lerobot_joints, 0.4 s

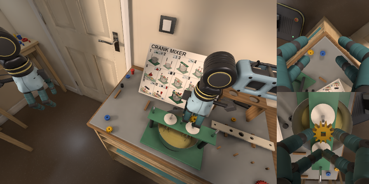R joints 92 61 -90 130 91 -90 -88, 364 -185 1079, 0 0 -100, -93 38 0, 25, tips 19 -20 131, 19 21 131, -19 6 126, -19 -6 126. L joints 95 77 -87 115 95 -97 -121, 415 330 1121, 0 0 -100, 94 35 0, 46, tips 19 31 131, 19 -31 131, -19 -31 131, -19 31 131. Torso joints 805. Base. Head 0 50. Camera 130 1 1501, 64 0 -77, 0 -100 0
{"right_j1.pos": 91.6, "right_j2.pos": 60.8, "right_j3.pos": -90.3, "right_j4.pos": 130.3, "right_j5.pos": 91.2, "right_j6.pos": -90.1, "right_j7.pos": -88.3, "right_grip.pos": 22, "right_thumb_x.pos": 18.9, "right_thumb_y.pos": -19.8, "right_thumb_z.pos": 130.6, "right_index_x.pos": 18.6, "right_index_y.pos": 21.3, "right_index_z.pos": 130.7, "right_middle_x.pos": -18.6, "right_middle_y.pos": 5.9, "right_middle_z.pos": 126.1, "right_ring_x.pos": -18.6, "right_ring_y.pos": -6.0, "right_ring_z.pos": 126.2, "left_j1.pos": 95.3, "left_j2.pos": 76.8, "left_j3.pos": -86.9, "left_j4.pos": 115.3, "left_j5.pos": 94.6, "left_j6.pos": -97.0, "left_j7.pos": -121.1, "left_grip.pos": 41, "left_thumb_x.pos": 18.6, "left_thumb_y.pos": 31.4, "left_thumb_z.pos": 131.3, "left_index_x.pos": 18.6, "left_index_y.pos": -30.9, "left_index_z.pos": 131.2, "left_middle_x.pos": -18.6, "left_middle_y.pos": -30.7, "left_middle_z.pos": 130.9, "left_ring_x.pos": -18.6, "left_ring_y.pos": 30.7, "left_ring_z.pos": 131.1, "t1.pos": 805.2, "forward.pos": 0.0, "left.pos": 0.0, "turn_left.pos": 0.0, "pan.pos": 0.1, "tilt.pos": 50.0}

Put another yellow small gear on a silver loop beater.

{"right_j1.pos": 90.8, "right_j2.pos": 63.0, "right_j3.pos": -90.8, "right_j4.pos": 131.5, "right_j5.pos": 90.2, "right_j6.pos": -89.5, "right_j7.pos": -90.4, "right_grip.pos": 9, "right_thumb_x.pos": 18.9, "right_thumb_y.pos": -5.9, "right_thumb_z.pos": 125.7, "right_index_x.pos": 18.6, "right_index_y.pos": -1.8, "right_index_z.pos": 121.7, "right_middle_x.pos": -18.6, "right_middle_y.pos": -1.0, "right_middle_z.pos": 122.7, "right_ring_x.pos": -18.6, "right_ring_y.pos": 0.9, "right_ring_z.pos": 122.9, "left_j1.pos": 95.3, "left_j2.pos": 76.8, "left_j3.pos": -86.9, "left_j4.pos": 115.3, "left_j5.pos": 94.6, "left_j6.pos": -97.0, "left_j7.pos": -121.0, "left_grip.pos": 41, "left_thumb_x.pos": 18.6, "left_thumb_y.pos": 31.4, "left_thumb_z.pos": 131.3, "left_index_x.pos": 18.6, "left_index_y.pos": -31.0, "left_index_z.pos": 131.2, "left_middle_x.pos": -18.6, "left_middle_y.pos": -30.2, "left_middle_z.pos": 131.3, "left_ring_x.pos": -18.6, "left_ring_y.pos": 30.0, "left_ring_z.pos": 131.4, "t1.pos": 805.1, "forward.pos": 0.1, "left.pos": 0.0, "turn_left.pos": 0.0, "pan.pos": 0.2, "tilt.pos": 50.0}
